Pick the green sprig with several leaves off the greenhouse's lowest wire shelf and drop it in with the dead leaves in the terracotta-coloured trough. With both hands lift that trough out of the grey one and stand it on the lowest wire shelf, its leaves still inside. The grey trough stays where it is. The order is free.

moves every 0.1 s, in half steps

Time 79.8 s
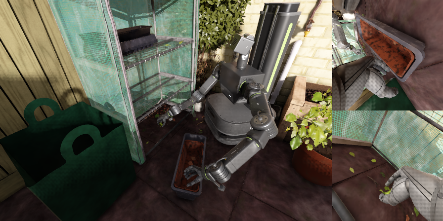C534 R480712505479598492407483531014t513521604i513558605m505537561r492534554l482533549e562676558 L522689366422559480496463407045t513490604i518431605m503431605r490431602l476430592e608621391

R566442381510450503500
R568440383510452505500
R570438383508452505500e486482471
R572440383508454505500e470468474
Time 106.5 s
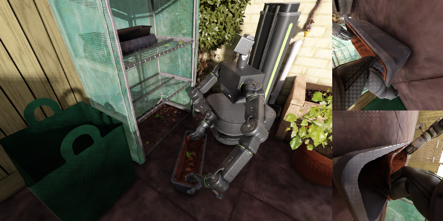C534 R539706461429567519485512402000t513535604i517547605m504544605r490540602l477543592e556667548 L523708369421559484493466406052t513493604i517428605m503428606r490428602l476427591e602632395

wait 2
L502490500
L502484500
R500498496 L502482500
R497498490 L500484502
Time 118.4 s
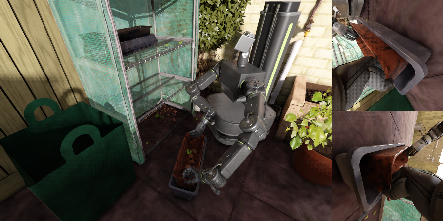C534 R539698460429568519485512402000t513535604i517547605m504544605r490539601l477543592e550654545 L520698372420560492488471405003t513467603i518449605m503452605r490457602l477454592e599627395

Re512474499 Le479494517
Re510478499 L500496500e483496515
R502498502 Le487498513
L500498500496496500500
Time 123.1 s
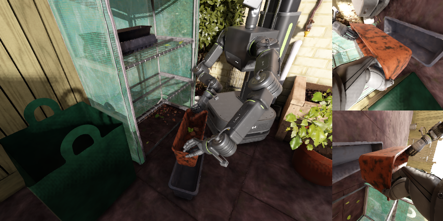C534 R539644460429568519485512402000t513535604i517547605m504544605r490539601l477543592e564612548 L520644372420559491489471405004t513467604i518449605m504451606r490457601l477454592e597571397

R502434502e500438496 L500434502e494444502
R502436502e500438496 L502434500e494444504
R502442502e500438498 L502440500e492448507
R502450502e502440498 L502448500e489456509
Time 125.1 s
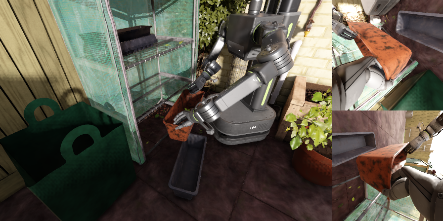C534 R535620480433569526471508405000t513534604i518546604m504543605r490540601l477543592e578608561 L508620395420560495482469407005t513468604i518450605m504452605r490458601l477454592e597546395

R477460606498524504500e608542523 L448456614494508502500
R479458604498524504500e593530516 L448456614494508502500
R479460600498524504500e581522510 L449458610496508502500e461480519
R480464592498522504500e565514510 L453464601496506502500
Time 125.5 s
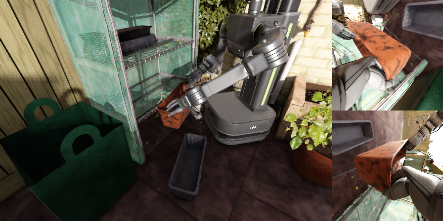C534 R532614497435569533459505409000t513534604i518546604m504544605r490540601l477543592e594613565 L500614413419559499477467408005t514469604i518449605m504452605r490458601l477454592e592541397

R484470581496520504500e549510509 L458470589496506502500
R486476565498516502500e535506508 L467476570
R491484547498512502500e522504504 L475482552496502502500
R494490528e512502499 L486488531
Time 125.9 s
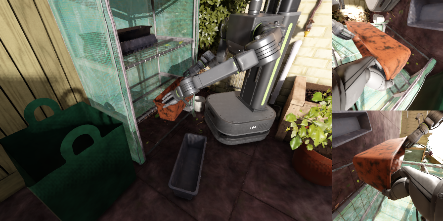C534 R529610507437568537452503412000t513534604i518546604m504544606r490540601l477543592e600614566 L494611424419559501474466410006t514469604i518449605m504451605r490458601l477454592e587538400

R499494514 L493494515
hold
hold
hold
R497498512500502500500 L493498513
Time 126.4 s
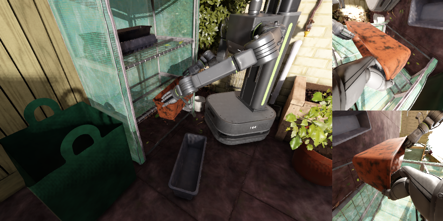C534 R529610508437568537452503413000t513534604i518546604m504544606r489541601l477543592e601615566 L494610425419559501474466410006t514469604i518449605m504451605r490458601l477454592e586538401

R490496525502504502500 L482496527498500502500
R481494543502508502500t499515494r501497499 L469494548498500504500
R476494558502510502500 L458494565498502504500
R469494572502512504500 L449494580498502506500
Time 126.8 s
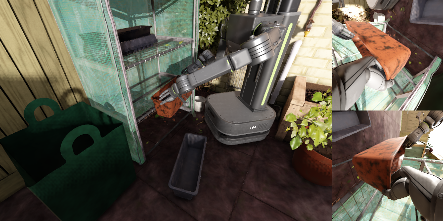C534 R526610513438567540449503414000t513534604i518546604m504544606r490541602l477543592e600615569 L490610431418558502473466410006t514469604i518449605m504451605r490458601l477454592e582538404

R465494581502512504500 L444494590498502506500
R462496587504512504500 L440496596498502506500
R462496589504512504500 L439498600498504506500
R460498589504514504500e497496544 L437500601500504506500
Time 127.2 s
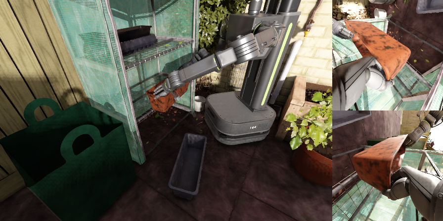C534 R521609524439566544445503417000t513534604i518546604m504545606r490541602l477543592e599614577 L482609444418556505471466411006t514469604i518449605m504451605r490458601l477454592e573540412

R460502589504514506500e514498527 L437502601500504506500
R462504589504514504500e518498523 L439504600501502508500
R464508585502514504500t500516494i499494498m499492496r501496498e514498527 L440506596501502508500
R467508580502512504500 L446508592
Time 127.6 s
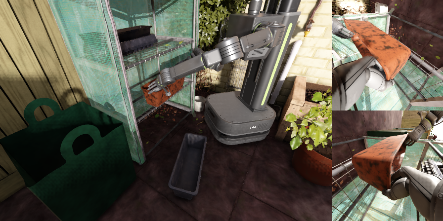C534 R514610540440563549439504421000t513533604i518546604m504545606r490541602l477543592e601613582 L470610462416554509469466411006t514469604i518449605m504451605r490458601l477454592e564544424

R469510574502512504500 L450510584498502506500t499484494i500508497r499500500
R472512564502510504500i499494497m501494497 L457514573
R478516554502510502500 L464514561498500506500
R483518541502508502500 L473518546
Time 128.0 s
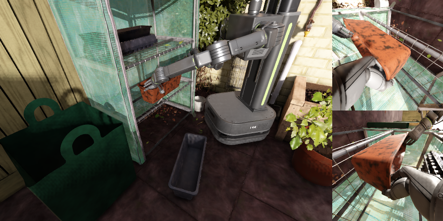C534 R509612551442562553435503424000t513533604i518546604m503545606r490541602l477543592e602612588 L463612474416552511467466412007t514469604i519449605m504451605r489457601l477454592e558550437

R488520531 L478518534498498504500
R493518519502504502500 L487518521
R497516510 L493516513
hold
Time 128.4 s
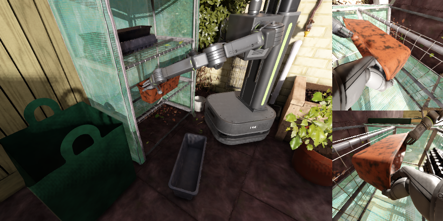C534 R507615555442561555433503426000t512534604i518546604m503545606r490542602l477543592e603612590 L460615478415552512467466412007t514469604i519449605m504451605r489457601l477454592e556554444

L498506504
R502500502r500494497
hold
hold
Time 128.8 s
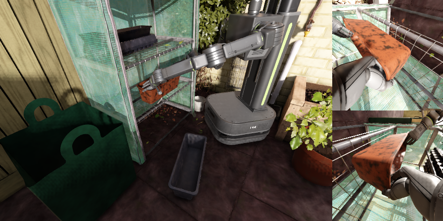C534 R507616555442560555433504426000t512533604i518546604m503545606r489541602l477543592e603612591 L460616479415551512467466412007t514469604i519449605m504451605r489457601l477454592e556555445

Rm500493496r502493496
hold
hold
Rm501494497r501494497 L500500498
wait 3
R502502502 L498502500
R502506502i500495498r502493496 L500508500
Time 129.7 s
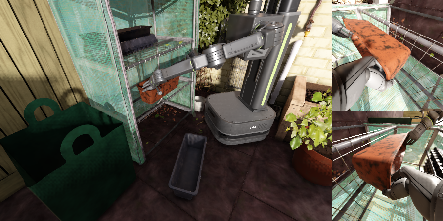C534 R507616555442560555433504426000t512534604i518546604m502545605r489541602l477543592e603612591 L460616479415551512467466412007t514469604i519448605m504451605r489457601l477454592e556555445

R502510502 L500510500
R502510502 L500510500
L500508500
R502504502
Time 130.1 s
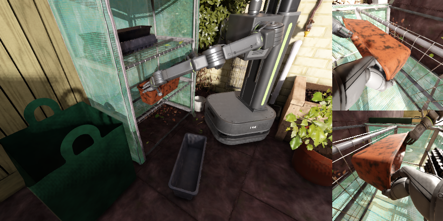C534 R507617555442560555433503426000t512534604i518546604m502545605r490542602l477543592e604612591 L460618479415551512467466412007t514469604i519448605m504451605r489457601l477454592e556557446

hold
R502502502
hold
hold
hold
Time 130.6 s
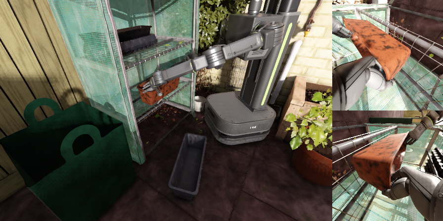C534 R507618555442560555433504426000t512534604i518546604m502545605r490542602l477543592e604612591 L460618479415551512467466412007t514469604i519448605m504451605r489457601l477454592e556557447

hold
L500500500
R502500500 L500502500
R502502500 L500504500
R502504500 L500504500
R502504502
R500498500 L502498502
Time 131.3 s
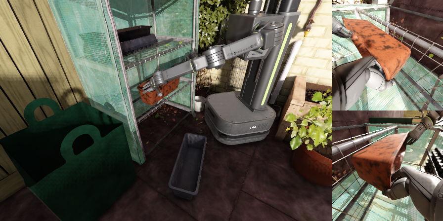C534 R507618555442560555433503426000t512534604i518546604m502545605r490542602l477543592e604612591 L460619479415551512467466412007t513469604i519448605m504451605r489457601l477454592e556558447

R502498502
hold
hold
hold
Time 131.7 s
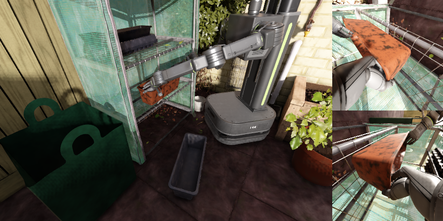C534 R508618555442561555433504426000t512534604i518546604m502545605r490542602l477543592e604612591 L460619479415552512467466412007t513469604i519449605m504451605r489457601l477454592e556557446

R500498500 L498498500t498484494i499509497m500510496r501501500
hold
R502500500500504500500 L498500500
R502502500 L498502502
hold
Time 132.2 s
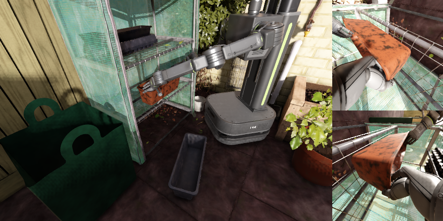C534 R507618555443560555433504426000t512534604i518546604m502545605r490542602l477543592e604612590 L460619479415551512467466412007t513469604i519448605m503451605r490457602l477454592e556557447

R502502502
L500502500
hold
hold
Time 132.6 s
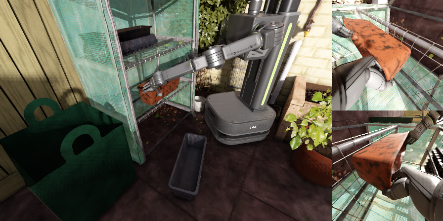C534 R508618555443560555433504426000t512534604i518546604m502545605r490542602l477543592e604612590 L460619479415552512467466412007t513469604i519449605m503451605r490457602l477454592e556558447

R500500502498500500500t501512495i499497499m501495498r501494497 L498500500500500502500t499488496i499507498m501507497
R500498500t500504499i500499500m500498500r500498499 L496498500t500496499i500502499m500502499r500501500
Rt500499500i500501500m500501500r500501500l500501500 Lt500501500i500499500m500499500r500499500
R502498502t500499500i500501500r500502500l500502500 Lt500501500i500498500m500498500r500498500l500498500
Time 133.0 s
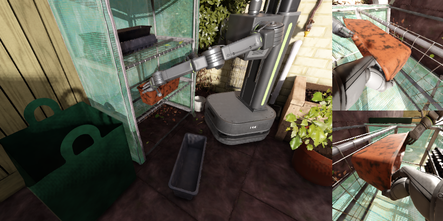C534 R507618555443561555433503426002t512532604i518547604m502546606r490542602l477544592e604612591 L460619479415552513466467412010t513471604i519447605m503450605r490457602l477454592e556559449

Rt500499500i500502500m500502500r500503500l500503500 L498498498t500502500i500498500m500498500r500498500l500497500
R504496504t500498500i500502500m500502500r500503500l500503500 L500496498498498502500t500502500i500498500m500497500r500497500l500497500
R504484502t500494500i500506500m500507499r500507500l500507500 L504484498t500506500i500494500m500493500r500492500l500493500
R506470500t500488500i500514500m500515499r500513500l499514500 L508468497t500510500i500489500m500489500r500487500l500488500
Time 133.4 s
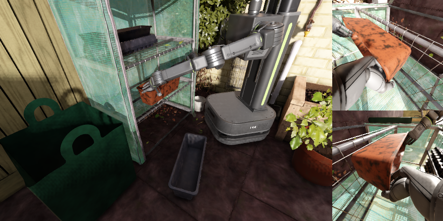C534 R508617555443561555433503426012t512528604i518552604m502552605r490548602l477550592e604612591 L459618479415551512467466412019t513475604i519442605m503444605r490450602l477448592e556558449

R508452495t501487500i500515501m501514499l500514500 L512450499t500509500i499488500l500489500
R513442489i500509501m501508500r500511501 L518440497t500506500i499496500r500489500l500490500
R524444470i500501500r500508501l501507499e486508465 L531438486i499502500
R536452447t500498500e498514440 L548446469t500502500
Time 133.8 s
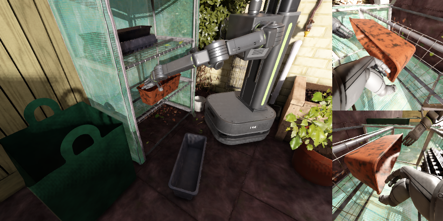C534 R510609552443561555433503426033t513517604i518563605m503563605r490562602l477563592e602612589 L462609477415551511468466412033t513483604i518436605m503437605r490438602l477436592e557549439

R553468420e514518419 L570460445
R564480403l500501500e531518402 L589476426
R571490391e537512401 L600488413
R573494389e547508397 L604494409
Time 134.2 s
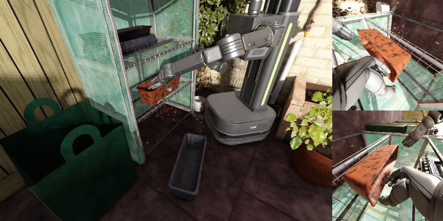C534 R520606537443561555433503426034t513516604i518562605m503563605r490563603l477565591e606615575 L476605466415551511468466412034t513484604i518438605m503437605r490437602l477436592e565541421

R567494395e546500407 L598496413
R560496406500500500500e535498425 L589498422
R549496424 L570498437
R536498445 L553498454
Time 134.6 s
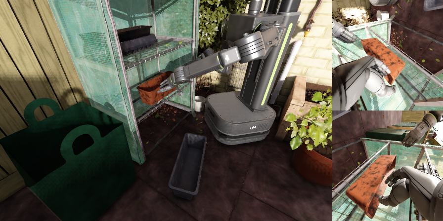C534 R529605522443561555432503426034t513516604i518562605m503563605r490563603l477565592e612615563 L489605453415551511468466412034t513484604i518438605m503437605r490437602l477436592e578537407

R522498468 L530498472
L515498487
hold
hold
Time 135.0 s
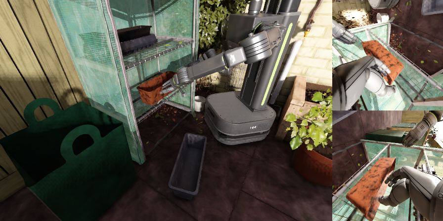C534 R531605519443561555432503426034t513516604i518562605m503563605r490563603l477565592e613615560 L492605451415551512467466412034t513484604i518438605m503437605r490437602l477436592e581537404

hold
hold
L502498502
hold
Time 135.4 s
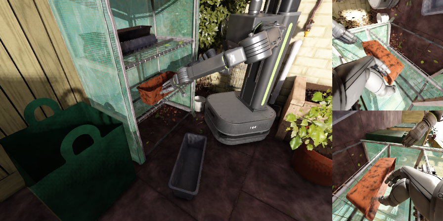C534 R531605519443561555432503426034t513516604i518562605m503563605r490563603l477565592e613615560 L492605451415551512467466412034t513484604i518438605m503437605r490437602l477436592e581537404

hold
L502498502
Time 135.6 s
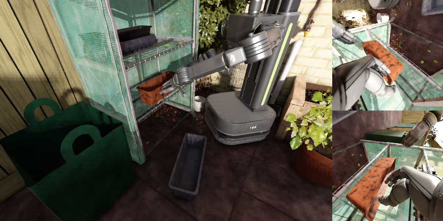C534 R531605519443561555432503426034t513516604i518562605m503563605r490563603l477565592e613615560 L492605451415551512467466412034t513484604i518438605m503437605r490437602l477436592e581537404

hold
hold
hold
hold
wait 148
done
